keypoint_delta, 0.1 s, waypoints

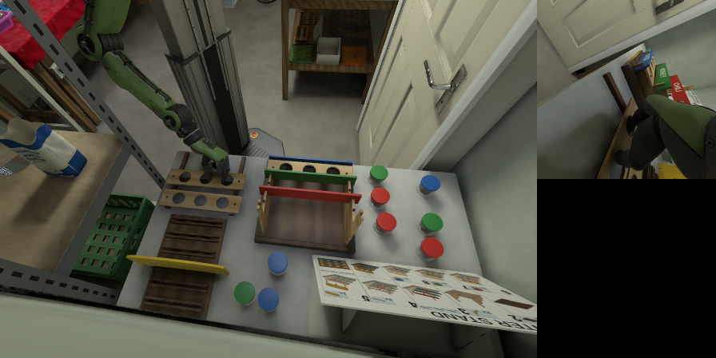R -209 716 442, -8 83 -56, 99 0 -14, 15, tips 16 25 124, 16 65 125, 6 44 65, -10 38 58. Base. Camera 741, -5 85 52, 100 6 0

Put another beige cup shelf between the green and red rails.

R500495501514500496486500500t501512497i501488497m500500500r500500500 B500500500
